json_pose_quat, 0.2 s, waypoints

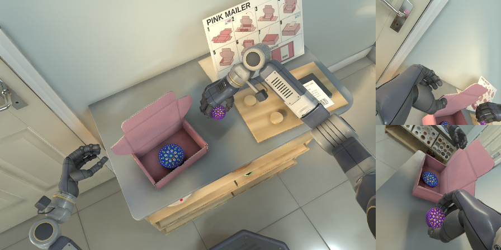R 575 -116 106, 0 0 -100, 14 99 0, 46, tips 15 15 125, 21 76 125, 4 75 125, -12 68 122, -27 71 109. L 583 278 183, 17 -97 -17, -98 -17 -1, 29, tips 15 -25 125, 21 -69 126, 4 -69 125, -13 -70 121, -28 -72 109. Base. Camera 189 149 915, 43 -17 -89, -46 -88 -6
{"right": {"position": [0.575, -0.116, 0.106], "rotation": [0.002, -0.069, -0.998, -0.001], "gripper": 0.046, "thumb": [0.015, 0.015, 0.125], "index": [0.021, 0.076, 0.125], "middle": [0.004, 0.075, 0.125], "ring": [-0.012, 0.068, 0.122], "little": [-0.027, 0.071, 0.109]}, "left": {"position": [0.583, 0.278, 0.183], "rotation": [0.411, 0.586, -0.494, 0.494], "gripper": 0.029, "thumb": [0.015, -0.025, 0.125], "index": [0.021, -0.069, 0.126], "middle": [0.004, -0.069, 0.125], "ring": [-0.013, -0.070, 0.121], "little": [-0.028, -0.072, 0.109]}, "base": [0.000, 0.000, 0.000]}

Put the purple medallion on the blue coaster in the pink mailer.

{"right": {"position": [0.566, -0.055, 0.107], "rotation": [0.002, -0.035, -0.999, 0.000], "gripper": 0.030, "thumb": [0.016, 0.028, 0.123], "index": [0.021, 0.069, 0.124], "middle": [0.004, 0.068, 0.124]}, "left": {"thumb": [0.015, -0.024, 0.125], "ring": [-0.013, -0.070, 0.122]}}
